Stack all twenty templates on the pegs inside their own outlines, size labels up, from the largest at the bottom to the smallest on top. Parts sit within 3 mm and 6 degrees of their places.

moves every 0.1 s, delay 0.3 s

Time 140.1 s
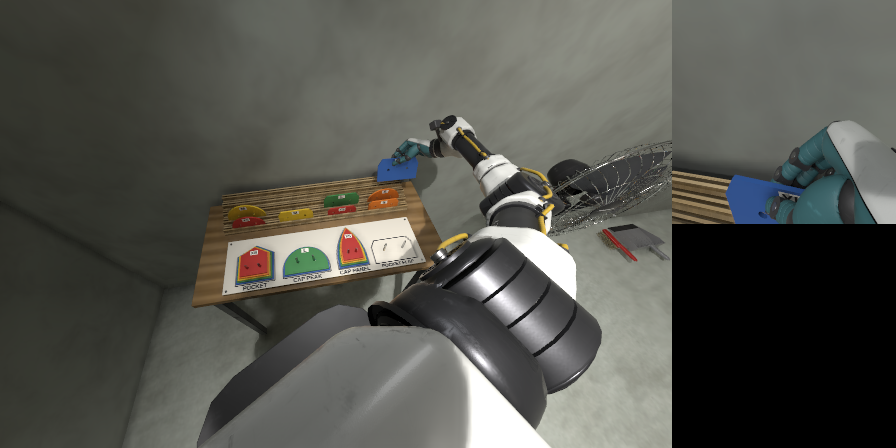C555 R555634413432571483489513598000t517540623i522554626m505552625r488550621l473550609e587579318 E463555

R492507464480498495500
R491509462480498496500
R490512459480498496500t503538477l501499499
R490515456480498497500
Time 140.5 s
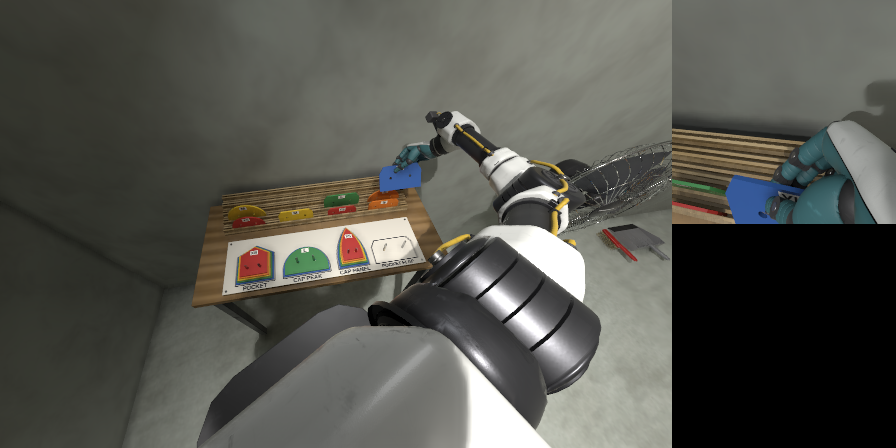C555 R554635401437568463489540591000t517540624i522554626m505552625r488550621l473550609e590576316 E463555

R492517455480498498500
R494519453480499499500
R495522453479500499500
R497524455480500499500
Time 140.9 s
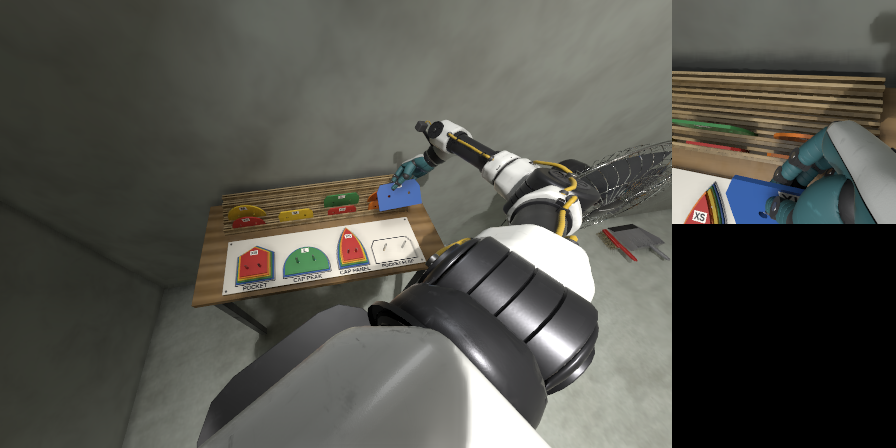C555 R550641386441559446489561579000t517540623i522554626m505552625r488550621l473549608e593574315 E463555

R498524459480500500500
R498523466481500500500
R498522475484499499500
R498521483487499499500
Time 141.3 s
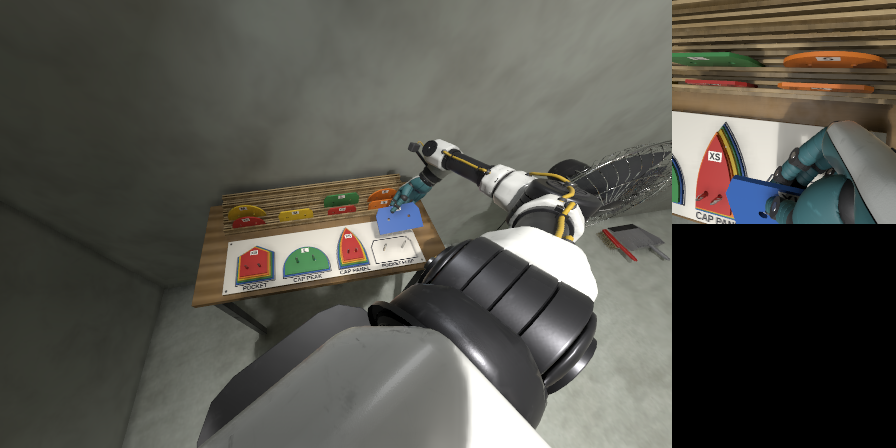C555 R549651365441540430490583555000t517540623i522554626m505552625r488550621l473549608e594580311 E463555

R498519489491499499500
R498517494t502538477i497474486m500490494r500497499l501500500
R498512497
R499505499
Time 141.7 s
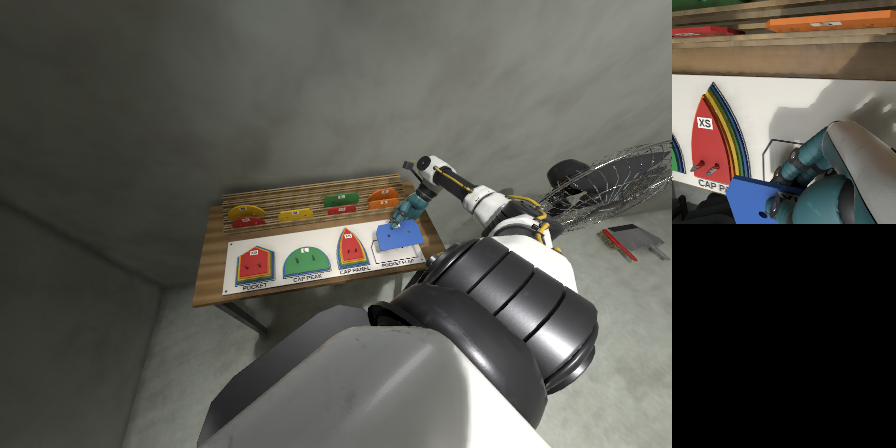C555 R549659358442527423490591540000t517540623i522554626m505552625r488550621l473549608e588590309 E463555

R499499500500500500500
R499498499
hold
hold
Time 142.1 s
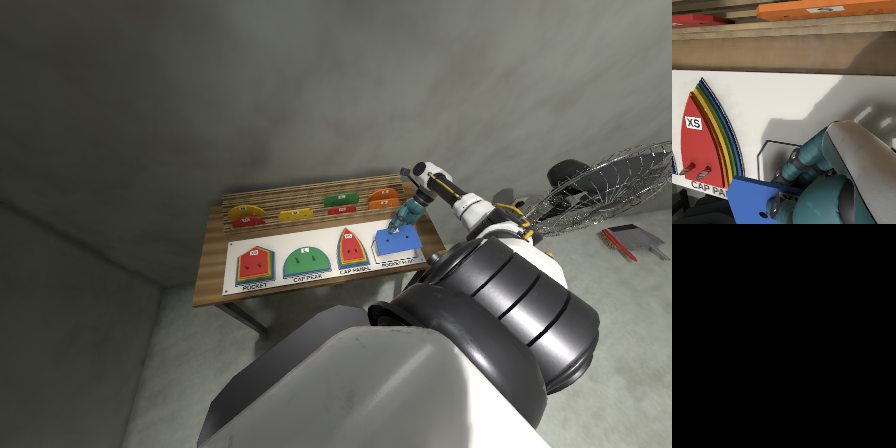C555 R549663357442525423490592538000t516540623i521554626m504552625r487550621l474550608e583596310 E463555

hold
R501501499501502500500
R502504499502504500500
R501506499502503500500
R499506498t501538478m501490495r501496499
R498506498
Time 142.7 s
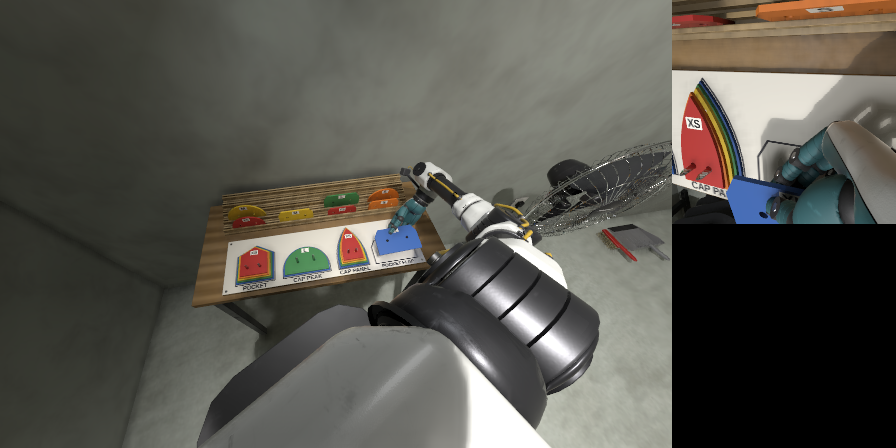C555 R549664357441526424491592538000t516540623i521554626m504552625r487550621l474550608e584596309 E463555

R499506499501500500500
R499507499503500500500
R499507499506500501500
R500508498507500501500
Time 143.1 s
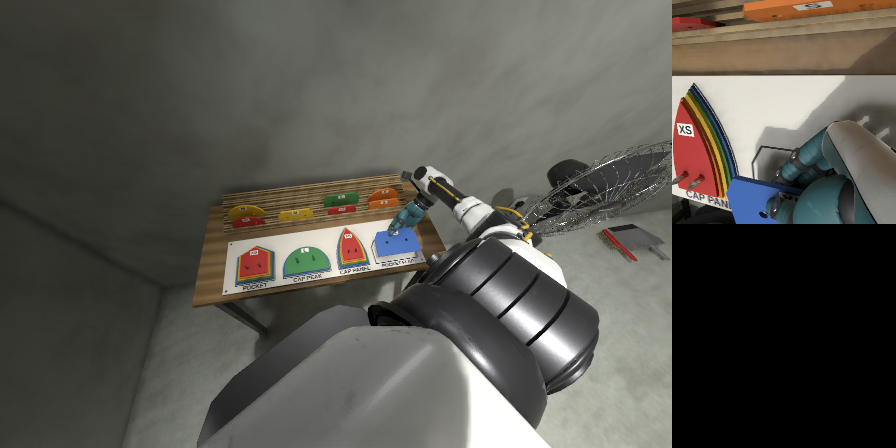C555 R549667357439527425491591540000t516540623i521554626m504552625r487550622l474550609e583598309 E463555

R500507498507500501500r501495498l500499500
hold
R499500499502501500500
hold
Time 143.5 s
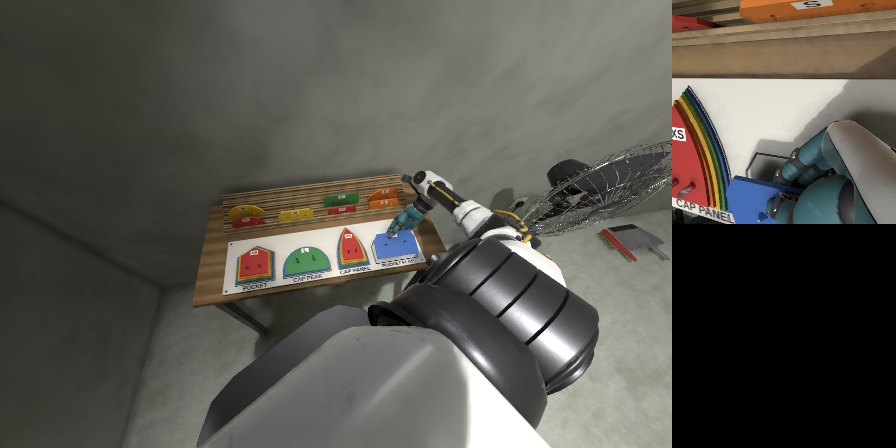C555 R549671357439531427490588547000t516540623i521554626m504552625r487550622l474550609e584598307 E463555

hold
hold
hold
hold
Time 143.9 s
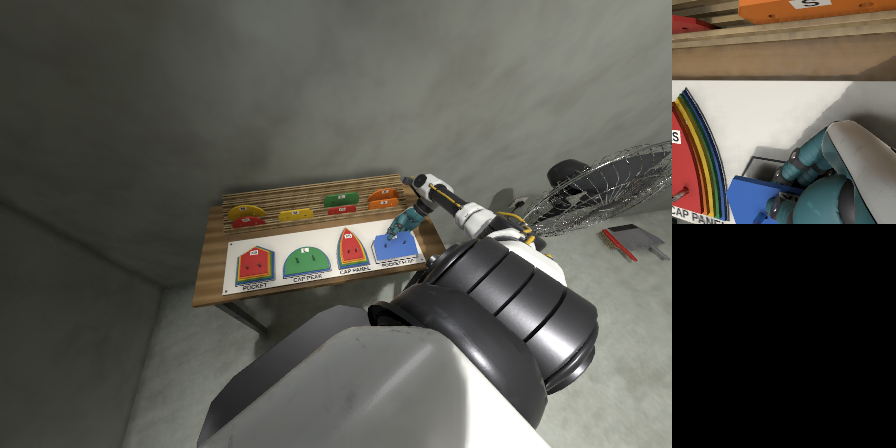C555 R549672357439533428490586549000t516540624i521554626m504552625r488550622l473550609e585598306 E463555

R499499500
hold
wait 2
Rt499521491i499486494m500495498r501498499
Rt501500500i500499500m500499500r500499500
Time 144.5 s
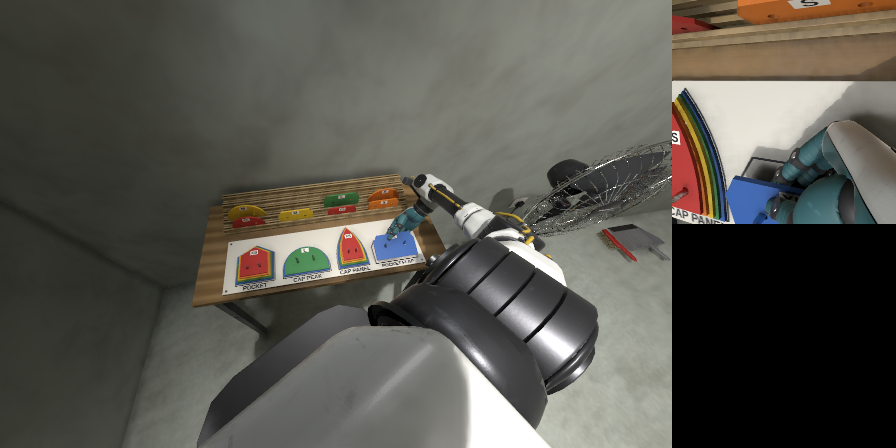C555 R549673357438533428490587549000t516540624i521554626m504552625r488550622l473550609e584598306 E463555

Rt500498500i500502500m500502500r500502500l500502500
Rt500497500i500504500m500504500r500505500l499503500
Rt499493500i500510500m500511500r500512500l499512501
Rt499492500i500509499m500510500r500510499l499511500
R500499499t499495500i500505500m500510500r500510500l500509500
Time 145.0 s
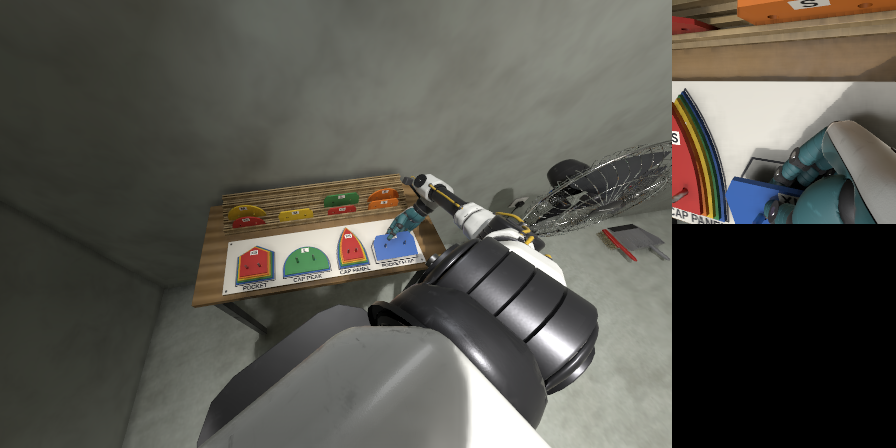C555 R549673357438533429490587549003t516537624i521556626m504553625r488551622l474550609e584598306 E463555

Rm500509500r500510500l500507500
Rm500508501r499512501
Rm500508501r499512501
R498502509r499512501
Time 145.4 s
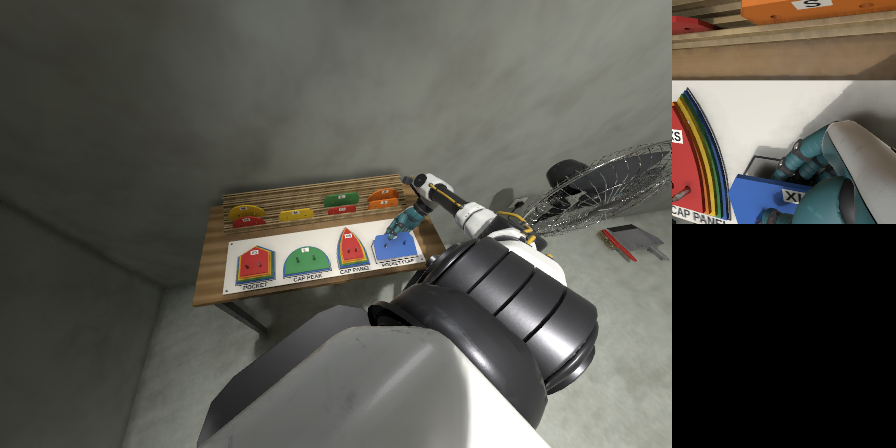C555 R549672358439534429490586550017t515530624i521564625m504560624r488558620l473562609e585598307 E463555

R493502524m499507501r499512501
R485500532m499506502r499512502
R477497528500499503500
R469491519502499504500m500503501r499509502
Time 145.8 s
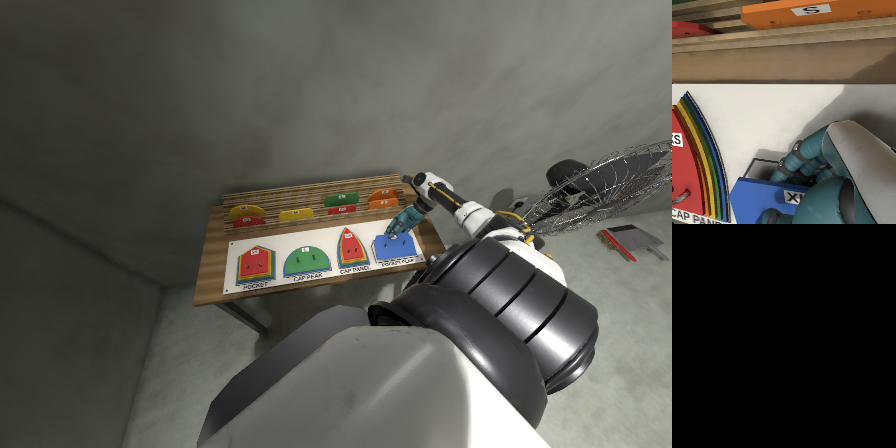C555 R549671362439535429491586550019t515530624i521564626m504565624r488562620l472566609e581599310 E463555

R460483509505500504500m500498500
R453477502507501504500m500495499r499500500
R449474498509501505500m500495499r500493499
R447474498510502505500r501492499
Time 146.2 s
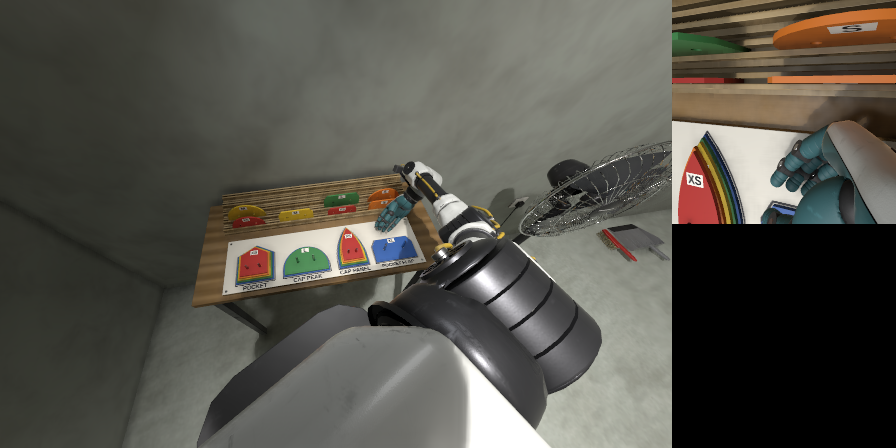C555 R537668370438536430489584553021t515530624i521564626m504569626r487572623l472566609e573602313 E463555

R445476499511502505500
R444480501513502505500r500497500
R443483503515503505500m500499500
R443485504516503504500r500499500
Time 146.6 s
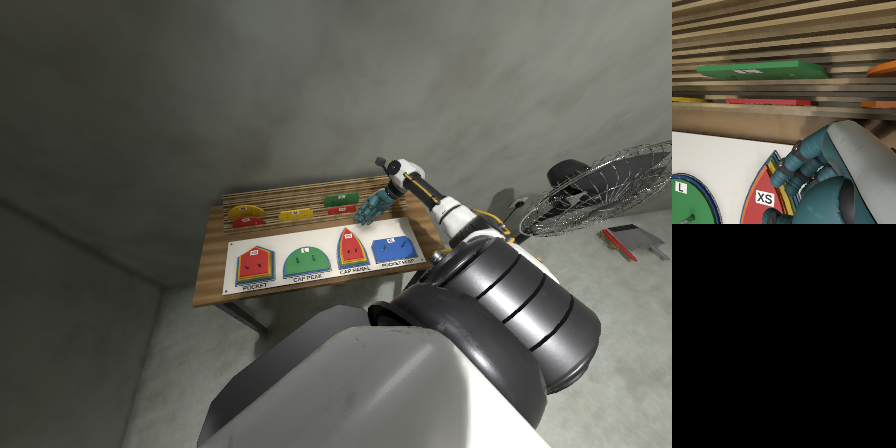C555 R516659370434541437485575564018t515530624i521564626m504564625r488565622l472566609e577603309 E463555

R443487504516503504500
R443490505517503504500
R442492505518504504500
R442493506519504504500
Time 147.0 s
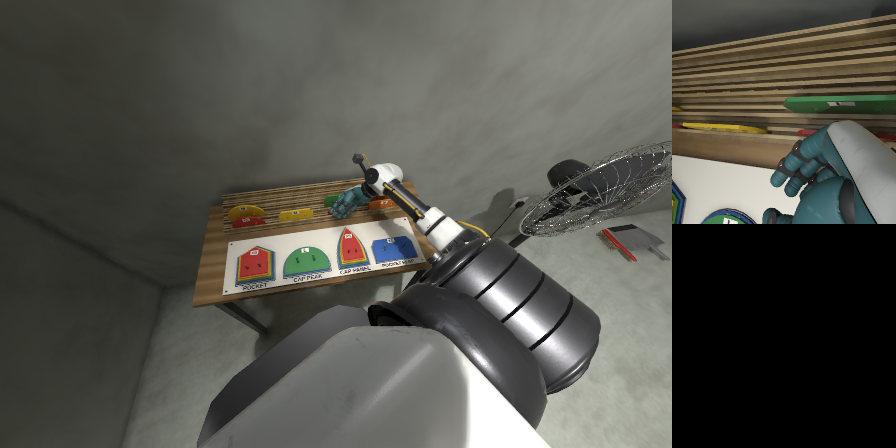C555 R494654373430549449484559579018t515530624i521564626m504563625r487564622l472566609e569612304 E463555

R442495506518504504500
R442497506518504503500
R443498506518504503500
R443499507517503503500
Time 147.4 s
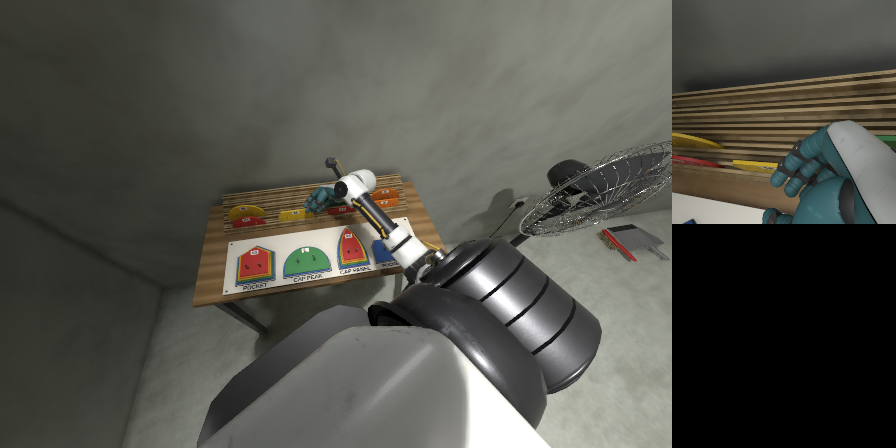C555 R471652376425556466485536592018t515530624i521564626m504563625r488564622l472566609e549623298 E463555

R444500508516503503500
R443502508516503503500
R445504508515503503500
R450508506512503503500
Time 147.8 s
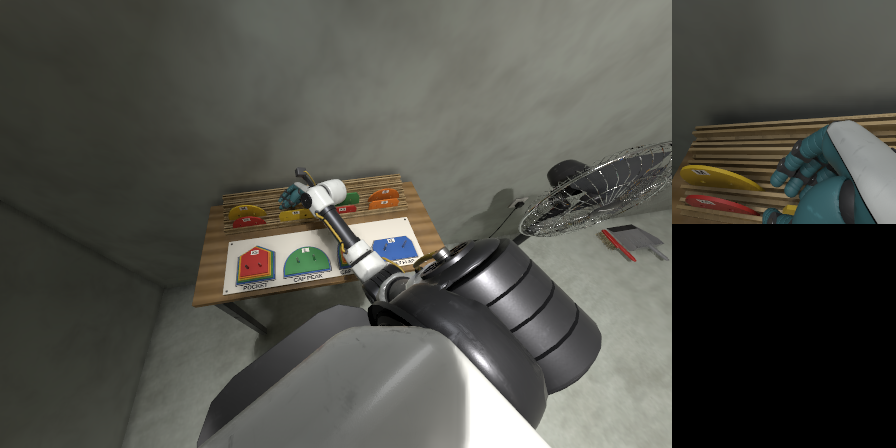C555 R448651380421558483488513598018t515530624i521564626m504563625r488564622l472566609e525627292 E463555

R459512504508502502500
R469516500505502501500
R480516498
R487515497
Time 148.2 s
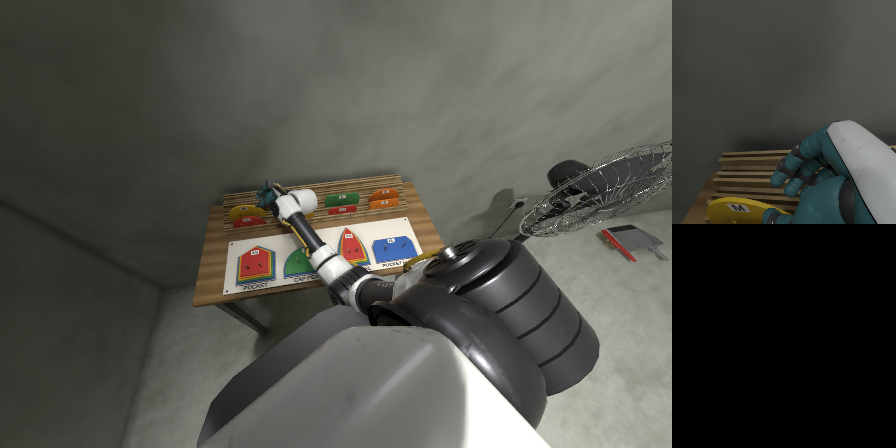C555 R428654384418557495491496600018t515530624i521564626m504563625r488564622l472566609e508623291 E463555

R491511498
R494506498
R497502497
R499499498
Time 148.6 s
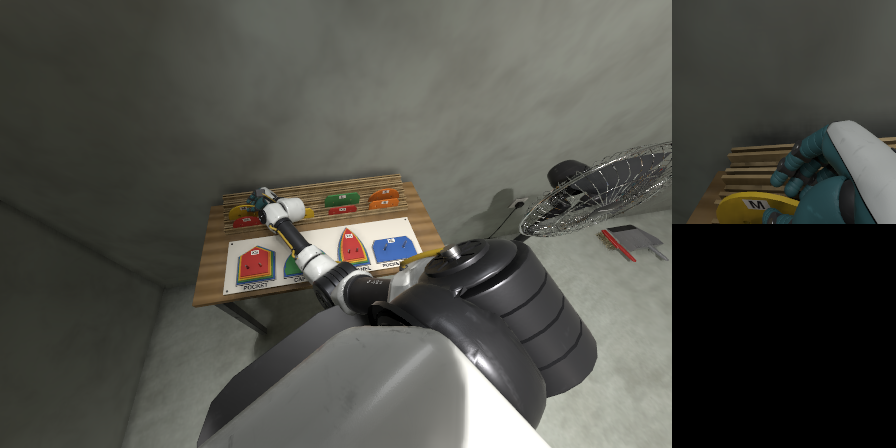C555 R422660383418557497492494600018t515530624i521564626m504563625r488564622l472566609e503621292 E463555

hold
hold
hold
hold
hold
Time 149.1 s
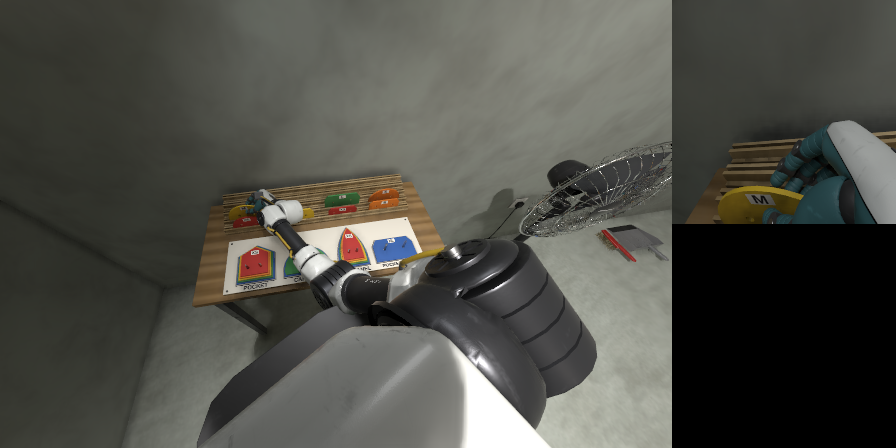C555 R420661383418557497492494600018t515530624i521564626m504563625r488564622l472566609e502620292 E463555

hold
Rt500504500i500494499m500495500r500495500l500495500
hold
Ri500494500m500495500r500495500l500495500
Rt500504500i500496500m500495500r500495500l500495500
Ri500496500m500495500r500495500l500495500
Rt500503500i500495500m500495500r500495500l500495500
Rt500504500i500495500m500495500r500495500l500495500
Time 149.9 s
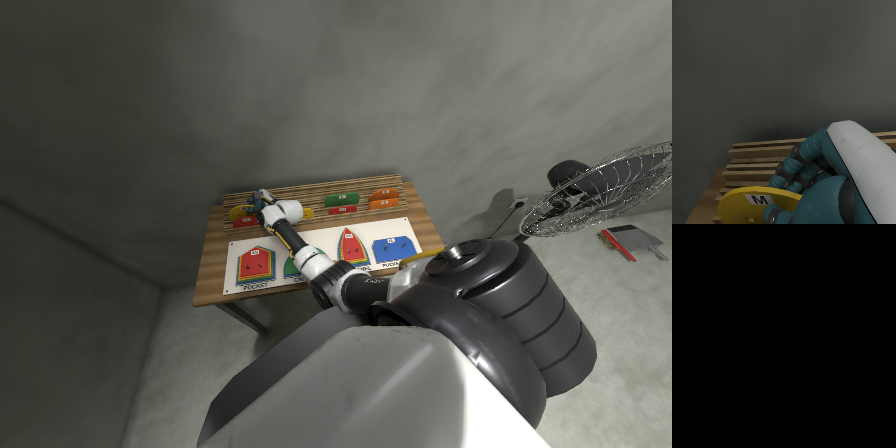C555 R420661383418557497492494600009t515534624i521558625m504558625r488559622l472561609e502620292 E463555

Rt499500500m500499500r500495500l500495500
Rt502516494i499493497m501496498r500497499l500496500
R500499498t504532484i498486492m501493495r501495498l501498499
Rt506543475i498481489m501489494r501493497l502497499
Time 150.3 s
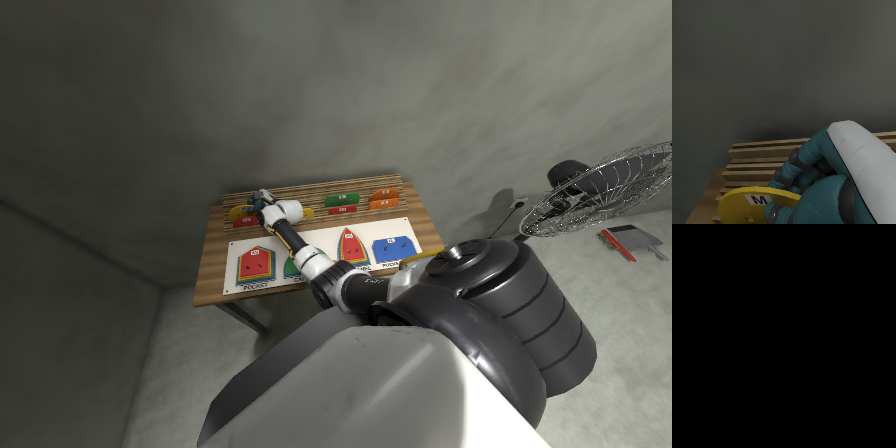C555 R420661383418557497492494600002t515536625i522553626m504553626r487553622l472555609e502620292 E463555

Rt506540476m501489494r501493497l502496499
R501494498503498500500t506539477i499479489m501488494r501492496l501497499
R501486498509493500500l502496499
R502474500509493500500
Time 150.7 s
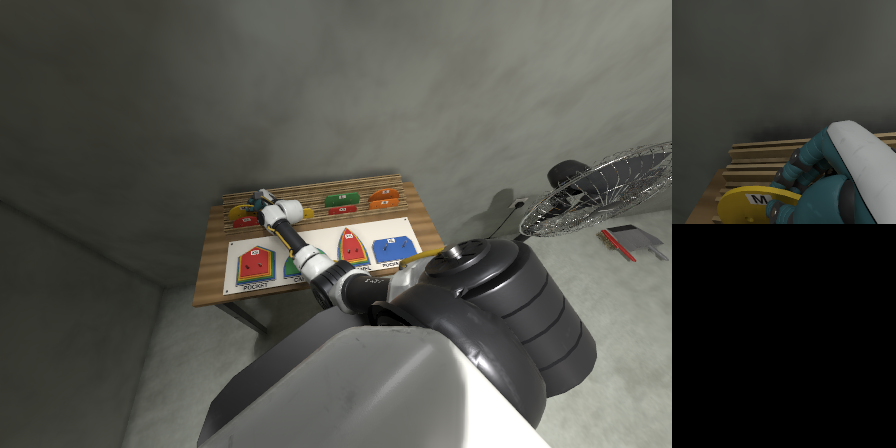C555 R421661383418557497492494599000t515539623i520552625m504553625r487553622l472554610e502620292 E463555

R504463505501496500500l501498499
R509458507492500499500i498478488r501496498l500499499
R515458509485501497500
R521464504482501496500
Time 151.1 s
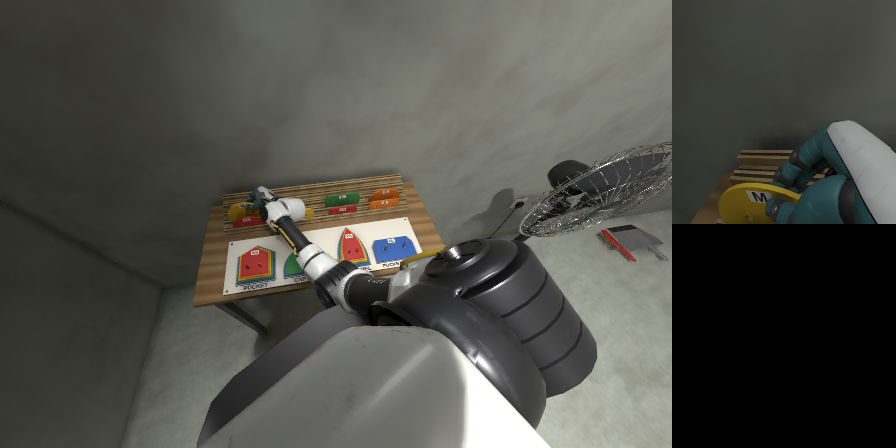C555 R421655383418558496485485598000t517539623i521553625m506552625r487549621l474550609e505621293 E463555

R526470497481500496500
R530477487481500497500
R535484478480500497500
R537491472480499497500t503538478i498476488m499489494r501498499
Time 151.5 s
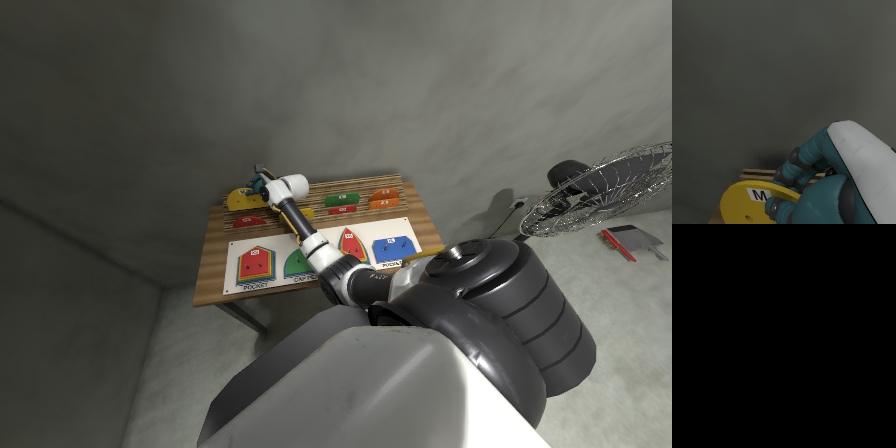C555 R428640386420559485486506599000t517540623i521554625m506551625r488549621l473549608e508620298 E463555

R539497468480499497500
R540504467481499497500
R540510466481499497500
R539515467480499497500
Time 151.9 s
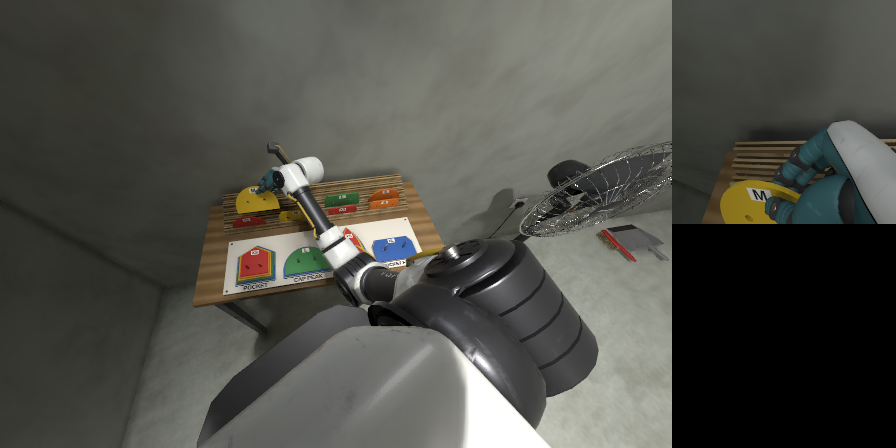C555 R440635378422556472487529595000t517540623i521554625m505551625r488549621l473549608e516623298 E463555

R537518469480499497500t502536478i498474486m502490494r500498499
R535521472480499497500
R532523474480499497500
R529523477480499498500
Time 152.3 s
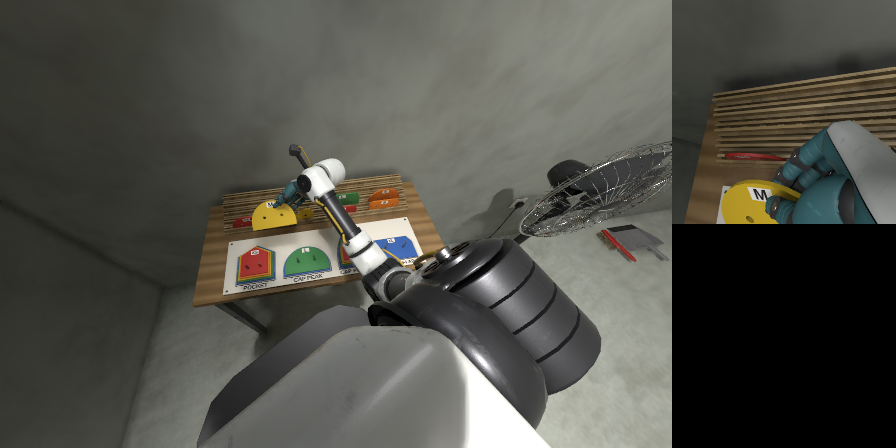C555 R458639363425549456489557582000t517540623i521555626m503551625r488549621l473549608e537626296 E463555

R525522479481499498500
R522522482481499497500
R518521485482499497500
R514520489485499498500
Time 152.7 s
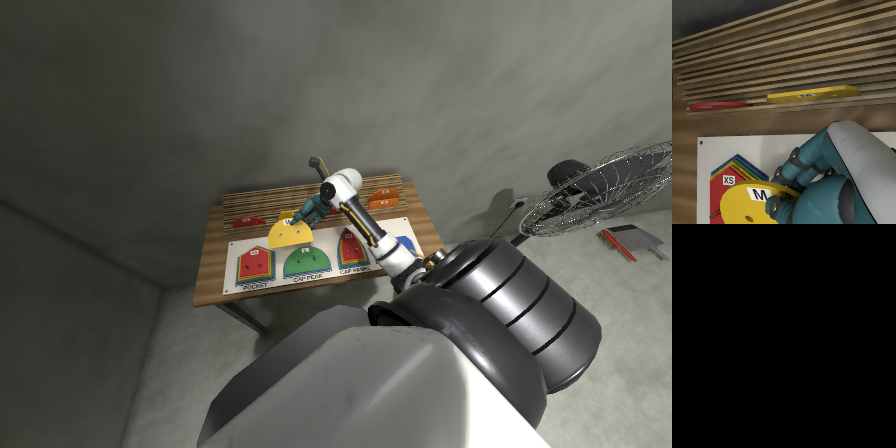C555 R470648353427538443491577563000t517540623i521554626m505552625r488550621l473549608e552624295 E463555

R510520492488499498500
R506519494492500498500
R502516496496500499500t501536479m500489494
R501512498
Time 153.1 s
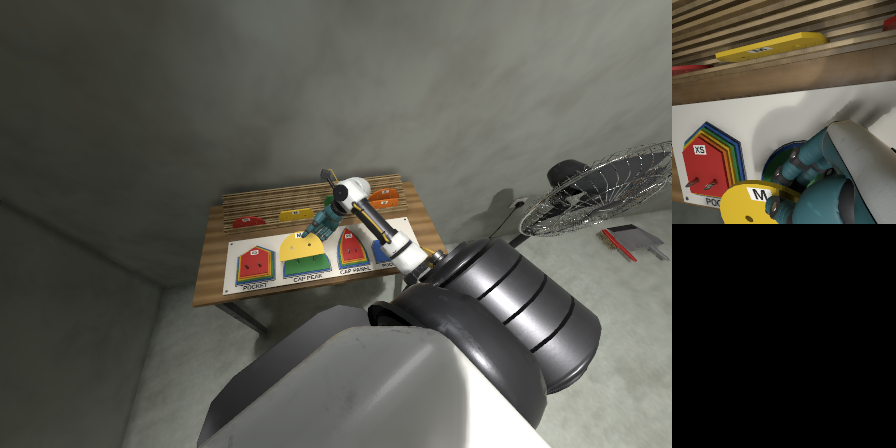C555 R477656348428527436493589546000t517540623i521555626m505552625r488550621l473549608e555622296 E463555

hold
hold
hold
R499502499502502501500
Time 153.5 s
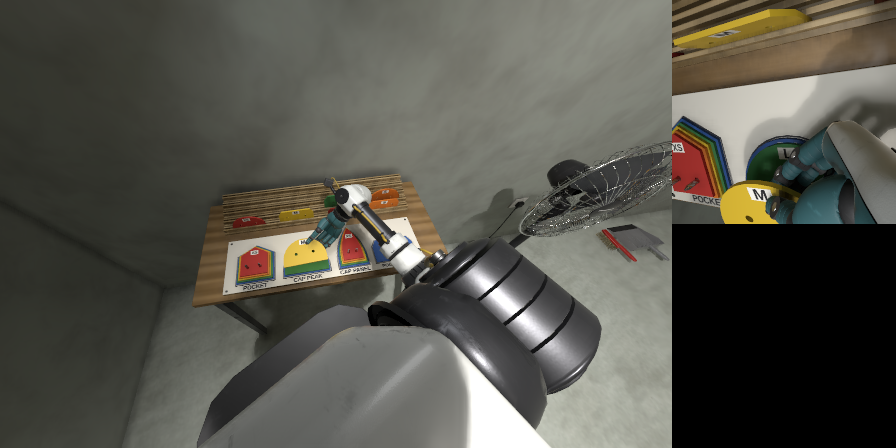C555 R479663346429523433494592538000t517540623i521555626m504552625r488550621l473549608e553623296 E463555

R499505498505503503500
R499506498
R499505498502501501500
R499506499
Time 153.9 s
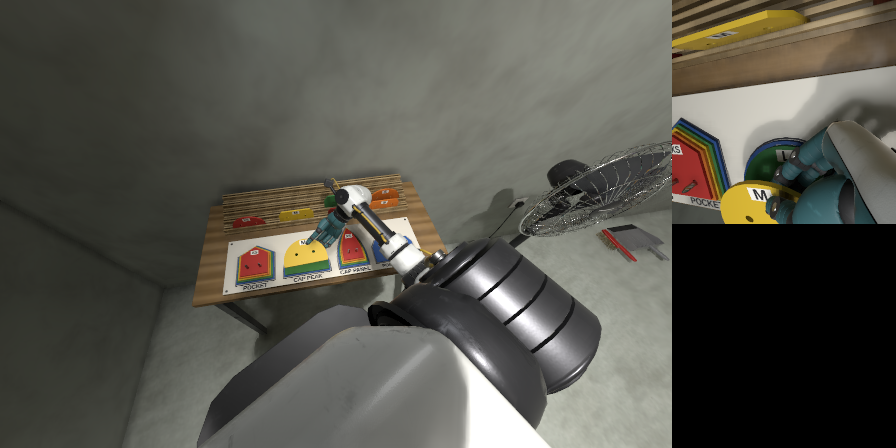C555 R478664346428524435494591540000t517540623i521555626m504552625r488550621l473549608e555623294 E463555

R499507499501500500500t500536479
R499507499506500501500
R500506498510500502500
R500503498508500502500
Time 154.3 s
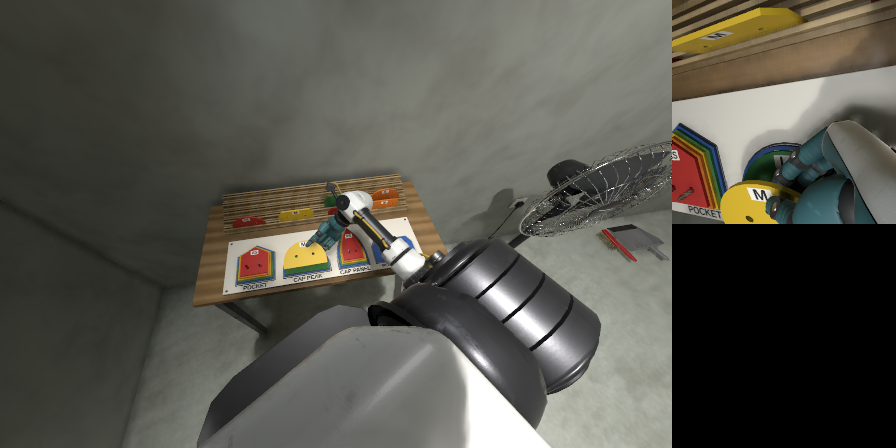C555 R478667346426524437492590543000t517540623i521555626m504552625r488550621l473549608e554624293 E463555

R500500499504500501500
hold
hold
hold
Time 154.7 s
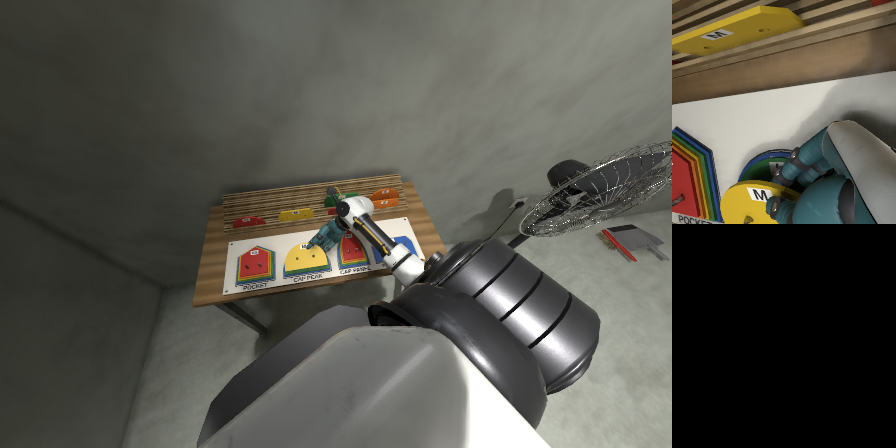C555 R478670346426528439490585551000t516540623i521555626m504552625r488550621l473550608e555625290 E463555

hold
R499499499
R499500500
hold
Rt499536479r500498499
hold
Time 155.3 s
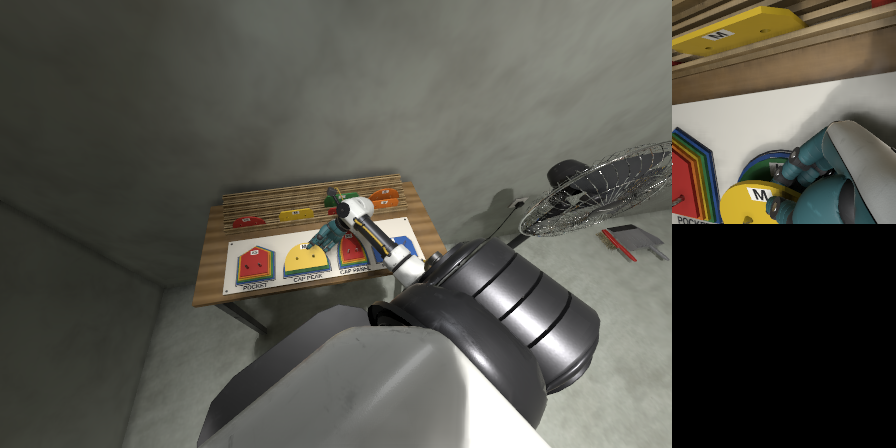C555 R478670346426529439490585552000t516540623i521555626m504552625r488550621l473550608e555625290 E463555

hold
Rt499519492i499486494m501494497r500499500
Rt501500500i500499500m500499500r501500500
Rt500498500i500502500m500502500r500502500l500502500
Rt500497500i500504500m500504500r500505500l500505500
Rt499493499i500509499m500511500r500511500l498512501
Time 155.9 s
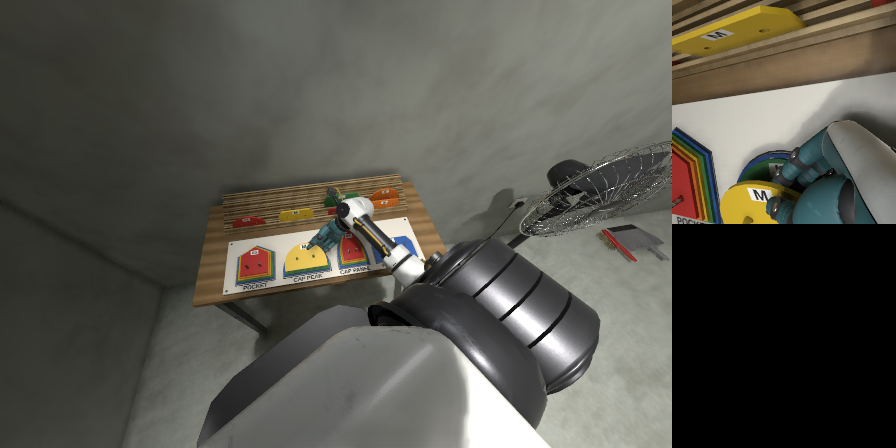C555 R478670346426529439490585552000t516540623i522555626m504552625r487550621l473550608e555625290 E463555

Rt499491500i499508499m500510500r500506500l499512501
Rt499494501i499505500m500507500r500512501l499509501
Rt499498501m500502500
R503500508i500499500r499512502l500506500
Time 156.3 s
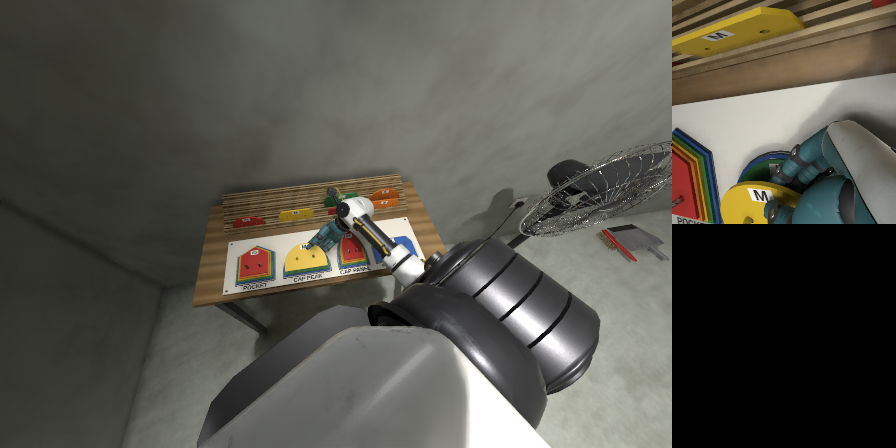C555 R478670346426529439490585552011t516534623i522561625m504559625r488554620l472557609e555625290 E463555

R509500524r499512502l500506500
R514497536504500500500r499512502l500504500
R516492539511500499500r499506501l500501500
R516485535516500499500r500497500l500499500
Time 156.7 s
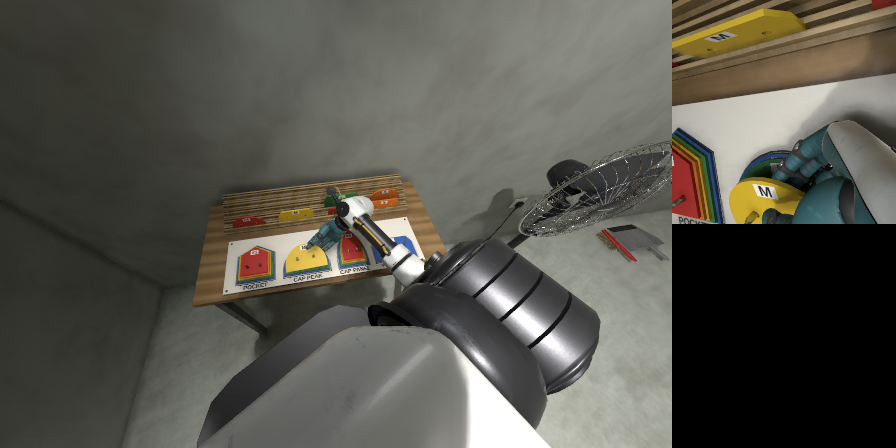C555 R479669349426529439491585552018t515530624i521564625m504563625r488560620l472565609e555624294 E463555

R515480529519500499500r500494500
R515476527520500499500
R517472528520500499500l500499500
R519469530519500499500
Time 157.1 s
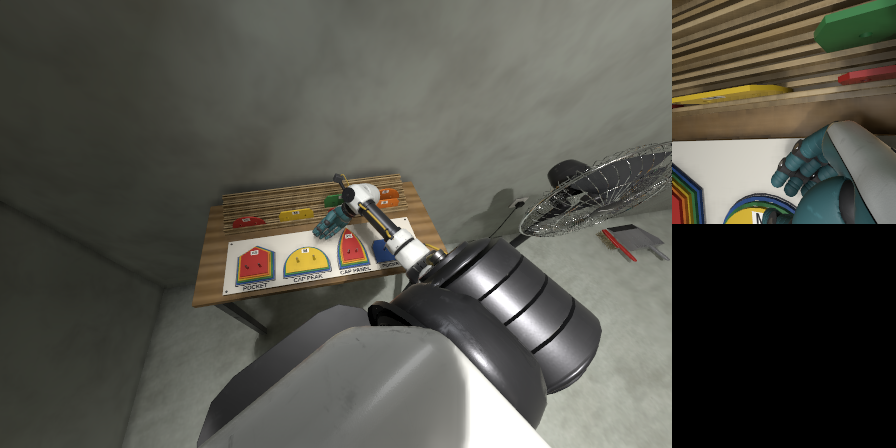C555 R485666363426539445491576565018t515530624i521563625m504564625r487568622l473567609e559619299 E463555

R519469530519500499500
R519471530519500499500
R519475529520500500500
R517480527520500500500
